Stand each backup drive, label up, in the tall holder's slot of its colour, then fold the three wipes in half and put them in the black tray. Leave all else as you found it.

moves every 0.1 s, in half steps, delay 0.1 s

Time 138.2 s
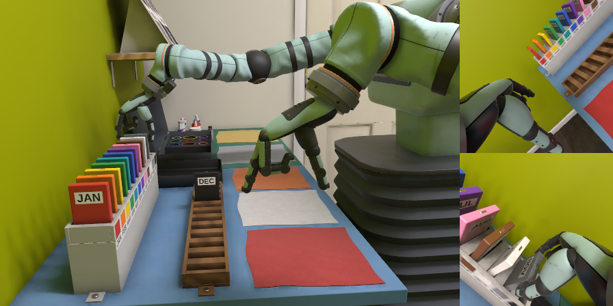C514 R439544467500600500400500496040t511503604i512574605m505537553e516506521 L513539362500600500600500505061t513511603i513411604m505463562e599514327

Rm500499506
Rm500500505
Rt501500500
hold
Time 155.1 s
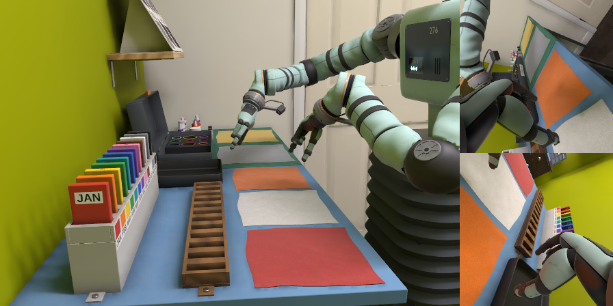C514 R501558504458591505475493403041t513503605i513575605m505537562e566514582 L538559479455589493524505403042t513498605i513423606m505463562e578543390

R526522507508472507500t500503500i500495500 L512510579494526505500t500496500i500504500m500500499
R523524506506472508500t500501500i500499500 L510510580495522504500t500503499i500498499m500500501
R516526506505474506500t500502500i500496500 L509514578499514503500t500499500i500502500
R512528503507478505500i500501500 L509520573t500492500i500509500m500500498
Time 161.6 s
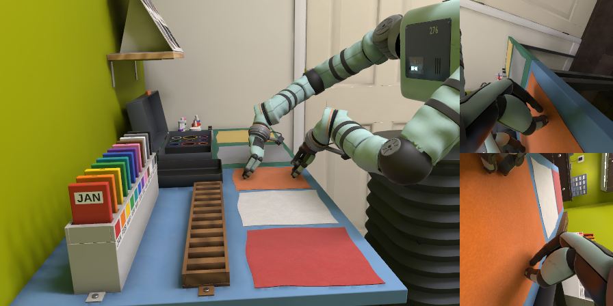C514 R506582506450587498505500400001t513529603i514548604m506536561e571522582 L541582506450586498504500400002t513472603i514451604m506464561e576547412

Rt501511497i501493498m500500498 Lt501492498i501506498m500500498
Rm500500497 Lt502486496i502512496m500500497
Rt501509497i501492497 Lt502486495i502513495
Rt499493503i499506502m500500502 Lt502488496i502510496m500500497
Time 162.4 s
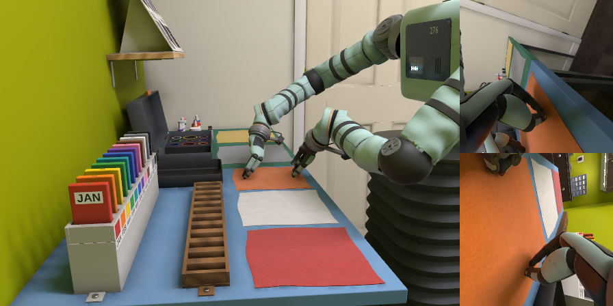C514 R506582506450587497505500400000t513531604i514547604m506536562e571522582 L541582506450586498504500400000t513466603i514455603m506464559e576547412

Rt502517493i503484493 Lt502489496i502509497m500500498
Rm500500497 Lt502484493i502514494
Rt499493502i499504501m500500502 Lt502486494i503514494m500500497
Rt500497503i500500502m499500504 Lt501490496i502510496m500500497
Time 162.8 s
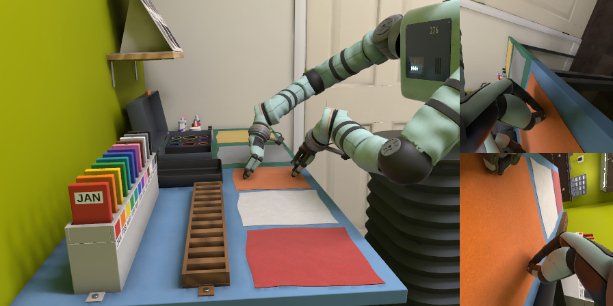C514 R506582505450587497505500400000t513537602i514545604m506536559e571522582 L541582506450586498504500400000t513463602i514456603m506464559e576547412

Rt500498502 Lt502488495i502513494
Rt500502501i500498501 Lt499502503i496499502m500500504
Rt500505500i501496499 Lt500501502
Rt500505500i501495498 Lt500499501i499500501
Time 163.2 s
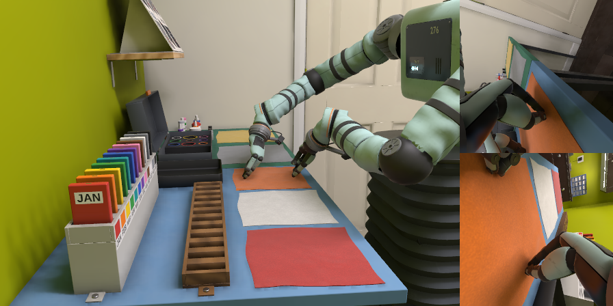C514 R506581506450587497505500400000t513533605i514544606m505536563e571522582 L541582506450586498504500400000t512465604i514457604m506464559e576547412

Rt500507499 Lt501494500i501503500
Rt501507498
Rt502514494i502488495m501500498 Lt501493499
Rt503520490i504481491m501500497 Li500503499
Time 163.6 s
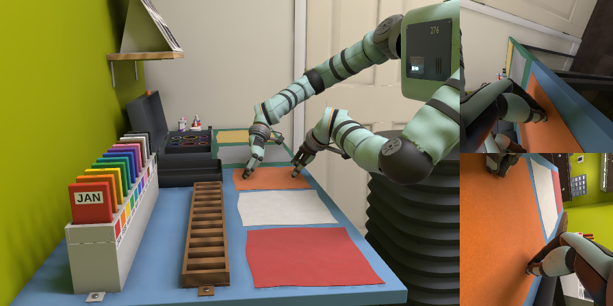C514 R506581506450587497505500400000t512535605i514544605m505536563e571522582 L541581506450586498504500400000t512466606i514457605m506464562e576547412

Rt503521490i504479490 Lt502485495i501509496m500500499
Rm500500497 Lt503477492i503516493m500500497
Rm500500497 Lt504473489i504521490
Lm500500497
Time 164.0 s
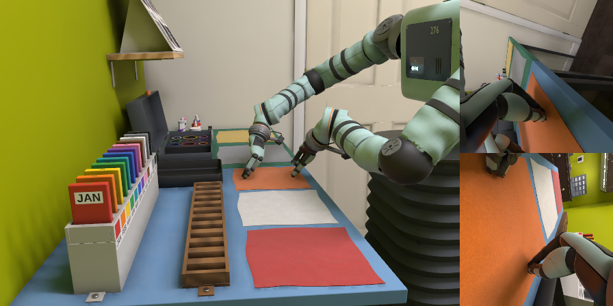C514 R506581505450587497505500400000t510538604i514543605m506536559e571522582 L541581506450586498504500400000t511464605i514457605m506463560e576547412

Rm500500497 Lm500500497
hold
Rm500500497 Li504520490m500500497
Lt507476490
Rm500500498
Rm500501498 Lm500500497
hold
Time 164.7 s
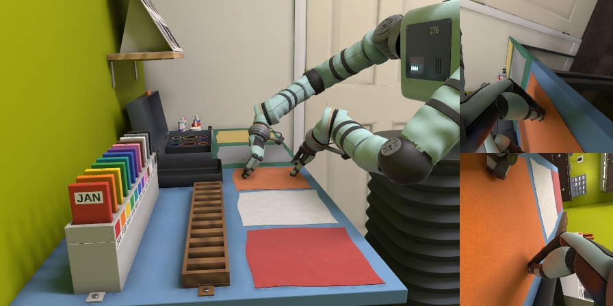C514 R506581505450587497505499400000t509538604i514543605m506537553e571522582 L541582506450586498504500400000t507460604i514459605m505461557e576547412

hold
Lm500500498
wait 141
L501498497
R500494500 L501492497
R501486502t506518492 L501484497t508480492i503518491
R502486499t505504499i501494498m500500502 L502484499t507495499i501504499m500501500
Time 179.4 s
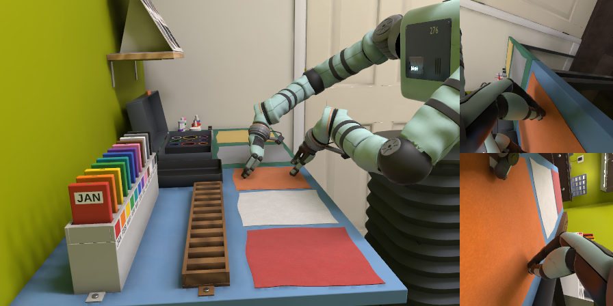C514 R506581506450587498505500400000t509538604i515541605m506537553e570522582 L541581506450587498504500400000t507459604i515460604m505460556e575546412

Rt504477504i498523504m500499506 Lt504525504i498476504m500503503
Rt502458501i498538501m500499507 Lt504542502i497462502m500502503
Rt502459499i498540499m500500505 Li498458500m500502505
Rt501472497i500528497m500500505 Lt502530497i499471497
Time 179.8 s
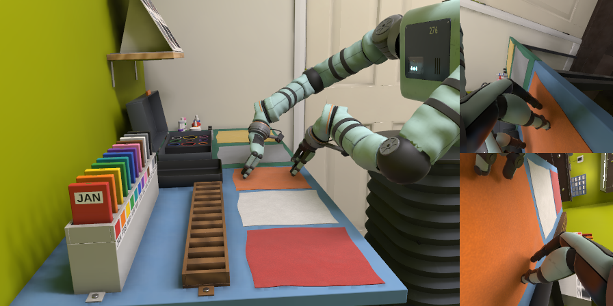C514 R506580506450587498505500400026t511512607i513565608m506536559e570521583 L541579506450586498504500400023t511485608i513436608m505462559e575546412

Ri500515497 Lm500500501
R502496499 Lm500501501
Lt501504499
L502498499
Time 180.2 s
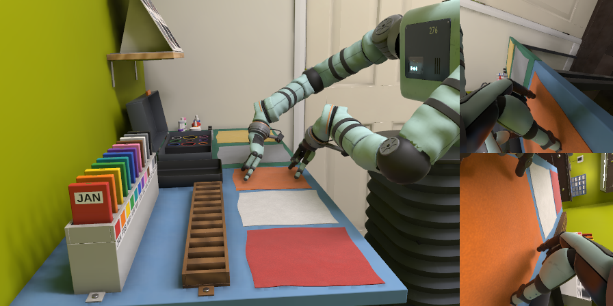C514 R506580506450587498505500400055t513493604i513585605m506536562e570521583 L541580506450586498504500400055t512506604i513414605m505463562e575546412

R501498497
R501502497 L502502499
R504504498 L501506497
R504506498 L503506496
R504506498 L504506498
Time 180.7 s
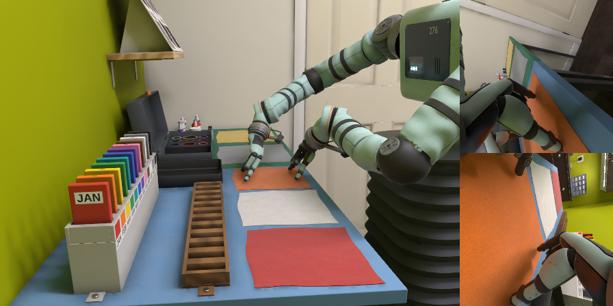C514 R506581506450587498505500400056t513493604i513586605m506536563e570522582 L541581506450586498504500400055t513507604i513414605m505464562e575546412

hold
R501498497 L502498499
hold
hold
R502500499 L501500497t500499500
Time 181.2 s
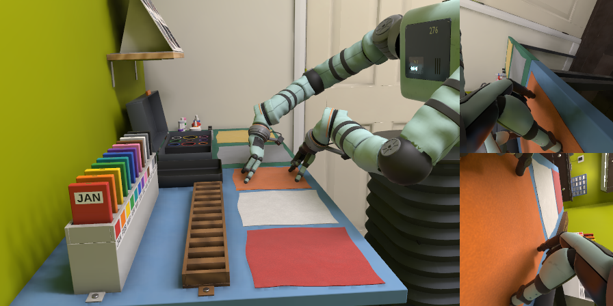C514 R506582506450587498505500400056t512493604i512586605m506536563e571522582 L541582506450586498504500400056t512507604i513414605m505464562e576547412

R502502499 L501502497503500501500
R502502499499500498500
Rt501501500 Lt501499501
R499500498500500500500i501500500 Lt502499501
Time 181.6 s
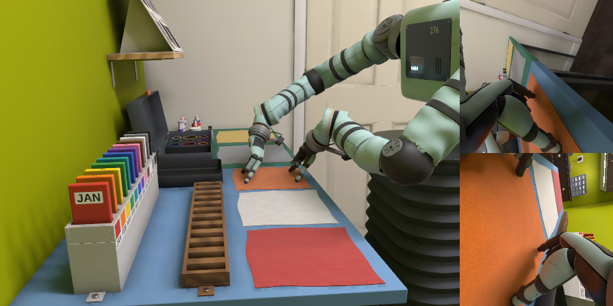C514 R506582506451587497505499400056t512493604i512586605m506536563e571522582 L541582506449586499504501400056t511508604i512414605m505464562e576547412

hold
Rt501503501i501498500 Lt502497501i501502501
R502500499t501509502i501494502m500500499 Lt501491502i500508502m500500499
Rt501514502i501489502m500500497 Lt501483503i500516503m500500497
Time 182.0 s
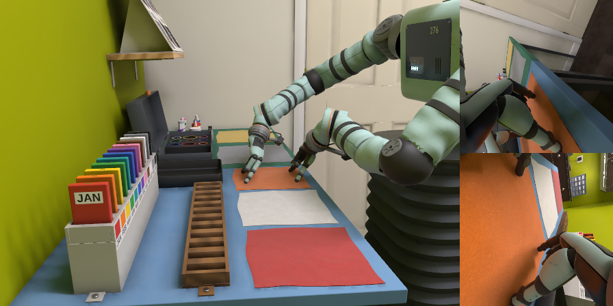C514 R506582506450587497505499400056t512492604i512585605m506536563e570522582 L541582506449586498505501400055t512507604i513415605m505464562e576547412

Rt501512502i500490502 Lt502476503i501522503
Ri500493501m500500497 Lt502479502i501519502m500500497
Rt502507501i501494501m500500497 Lm500500497
Rt502513500i501488501 Li501511500
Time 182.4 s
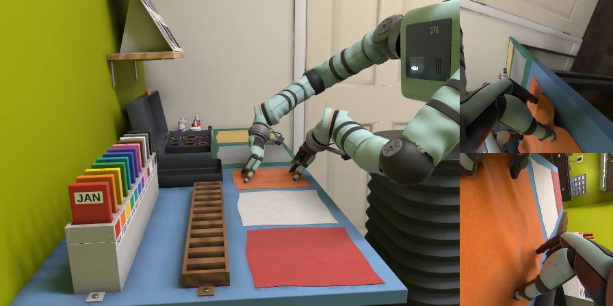C514 R506582506450587497505499400045t511500605i512579606m506537559e571522582 L541582506449586499504501400032t510491607i512429608m505464559e576547412

Rt502517500i501485501m500500497 Lt503492500m500500497
Rt503519500i502482501
Rt503516499i502483499m500500497 Lm500500497
Rt503513498i502485498 Lt503493500
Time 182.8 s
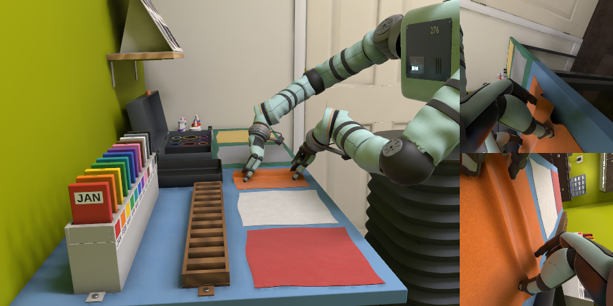C514 R506581505450587497505499400027t511513605i512570607m506537556e571522582 L541581506449586499504502400027t510488607i512433608m505464556e576547412

Rt502511497i502486497m500500498
Rt502517496i502481495m500501498 Lm500499499
Rt502511498i502486497 Lm500499499
Rt501501500i501495499m500500501
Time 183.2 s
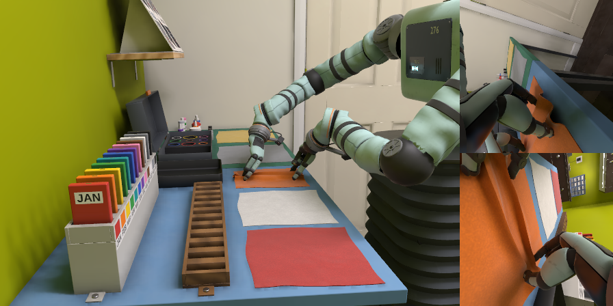C514 R506582505450587497505499400005t513528602i513555604m506537553e571522582 L541581506449586499504502400027t510487607i512433608m505463554e576547412

Rt500484503i500513502m500499505 Lm500499499
Rt500475502i499521502m500498507 Lt503494499
Rt500475502i499523502m500500508
Rt501478500i499521500
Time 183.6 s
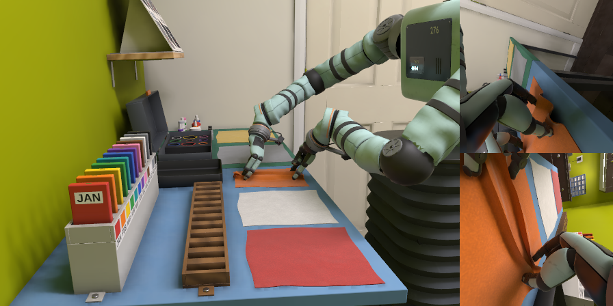C514 R506582506450587497505499400019t512517604i513562605m506536558e571522582 L541581506449586499504501400025t510486607i512434608m505462553e576547412

Rt502484499i501516499 Li502507499
Rt502488498i501511498 Lt503488496i502514495
Rt503491499 Lt503493497i502510496
Rt502507501i500494501m500500499 Lt503482496i502520496
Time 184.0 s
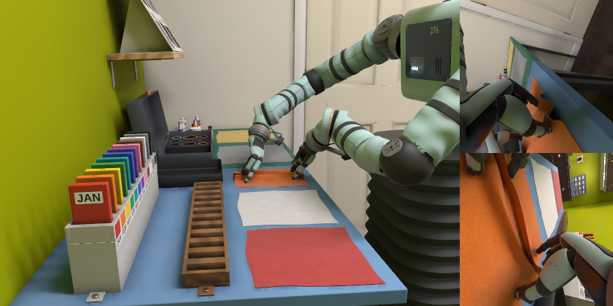C514 R506582506450587497505499400046t511500604i513580604m506537563e571522582 L541582506449586499504502400017t511480605i512440606m505462553e576547412

Rt502519500i501482501m500500497 Lt502489499i501512499
Rt503527499i502474500 Lt502492500i501509500m500501502
Ri502478499m500500497 L501502497t501499501i501504500m500501503
Rt503517498i502483498m500500497 Lt500502500m500501504
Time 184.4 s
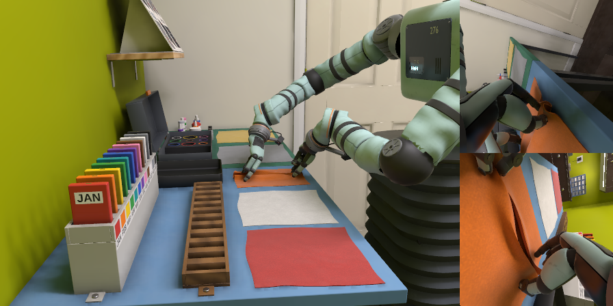C514 R506582506450587497505499400022t512516604i513566605m506537560e571522582 L541582506449586499504502400002t513469603i513448605m505463553e576547412

Rt501509498i501489498 Lt500502500m500500504
Rt501504500i501493499m500500497
Rt500500501i500496500 Lt500501501i500503499m500500503
Rt500498501i500498500m500500497
